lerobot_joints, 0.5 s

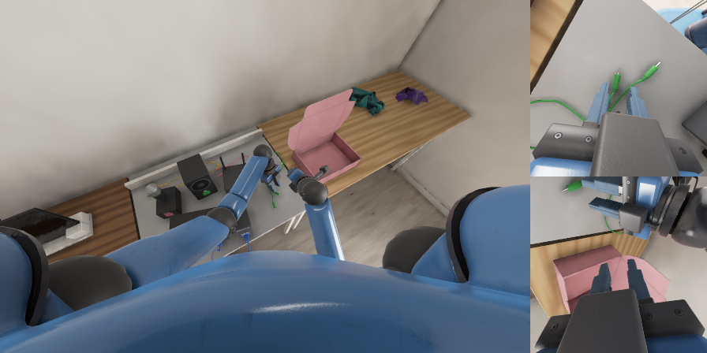R joints -11 -17 134 -5 -72 -123, 461 -158 213, 71 6 -70, 49 67 56, 28. L joints -29 27 65 19 -96 -102, 479 -87 69, -23 -25 -94, -74 67 1, 29. Torso joints 732. Base. Camera 96 -6 860, 49 -4 -87, -8 -100 0
{"right_j1.pos": -11.2, "right_j2.pos": -17.4, "right_j3.pos": 134.4, "right_j4.pos": -4.5, "right_j5.pos": -71.5, "right_j6.pos": -123.0, "right_grip.pos": 30, "left_j1.pos": -28.7, "left_j2.pos": 26.7, "left_j3.pos": 64.8, "left_j4.pos": 19.4, "left_j5.pos": -96.3, "left_j6.pos": -101.8, "left_grip.pos": 31, "t1.pos": 731.7, "forward.pos": 0.0, "left.pos": 0.0, "turn_left.pos": 0.0}

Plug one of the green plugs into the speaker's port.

{"right_j1.pos": -10.9, "right_j2.pos": -17.5, "right_j3.pos": 134.4, "right_j4.pos": -4.3, "right_j5.pos": -71.5, "right_j6.pos": -123.2, "right_grip.pos": 30, "left_j1.pos": -29.2, "left_j2.pos": 27.3, "left_j3.pos": 63.0, "left_j4.pos": 19.3, "left_j5.pos": -95.6, "left_j6.pos": -105.2, "left_grip.pos": 31, "t1.pos": 731.6, "forward.pos": 0.1, "left.pos": 0.0, "turn_left.pos": 0.0}
